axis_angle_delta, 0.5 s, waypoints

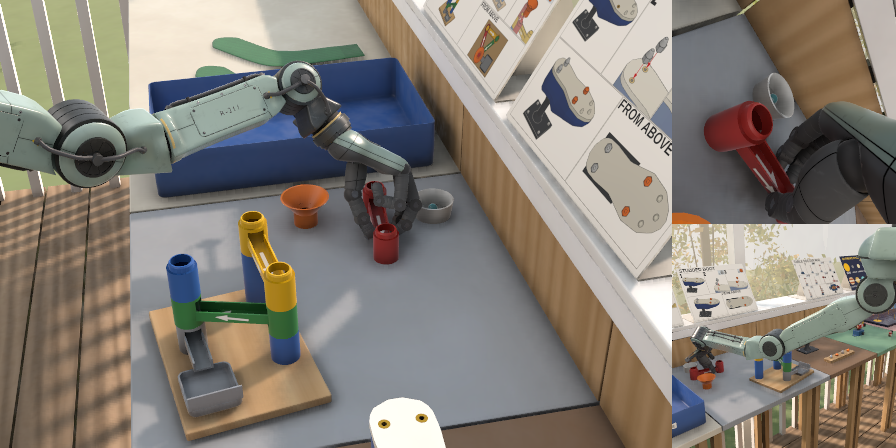R 845 -45 27, -16 -41 -90, 93 -37 0, 20, tips 19 36 148, 30 75 150, 8 75 149, -13 48 74. Base. Camera 213 -1124 857, 38 74 -55, 88 -47 -3

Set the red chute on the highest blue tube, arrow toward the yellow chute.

position: 0.0 0.0 1.3; rotation: -0.07 0.98 -0.18 0.1; gripper: 0.5; thumb: 0.3 2.7 -1.0; index: -0.2 -1.3 -0.4; middle: 0.0 -1.2 -0.5; ring: 0.0 0.1 -0.5
